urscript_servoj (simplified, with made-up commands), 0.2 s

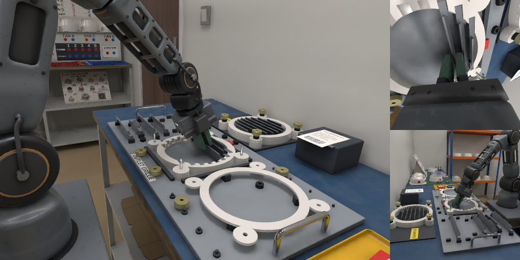R joints -16 9 125 -15 24 -61, 472 99 848, 40 0 -92, 92 0 40, 9. Torso joints 361. Base. Camera 132 -475 1129, 45 82 -35, 88 -47 3
servoj([-0.2823, 0.1506, 2.1893, -0.2687, 0.4149, -1.0675])
rq_move(230)
set_torso([0.361])
set_base([0.000, 0.000, 0.0000])

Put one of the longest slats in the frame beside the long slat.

servoj([-0.2901, 0.0954, 2.1783, -0.2407, 0.4799, -1.0933])
rq_move(229)
set_base([0.000, 0.000, 0.0002])
